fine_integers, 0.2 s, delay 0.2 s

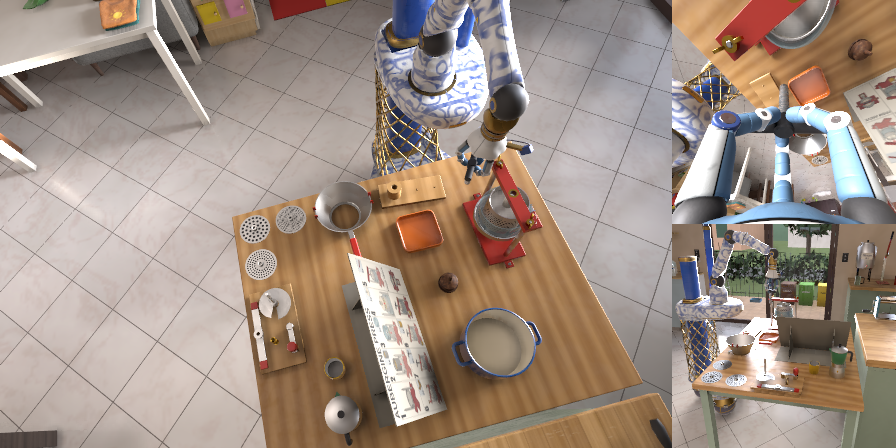R 494 -49 320, -6 -6 -100, 45 -89 2, 16, tips 0 -13 143, 10 6 142, -22 10 146. Base. Camera 1011 -451 1264, -43 1 -90, 24 97 -11
49406,-4859,31957,30144,7181,-1178,1621,0,-1289,14294,1031,563,14225,-2163,965,14632,0,0,0

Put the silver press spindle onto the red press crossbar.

54879,1975,36329,30426,4660,-1323,137,-50,-188,13649,-666,226,13239,986,-634,12530,-5,13,3
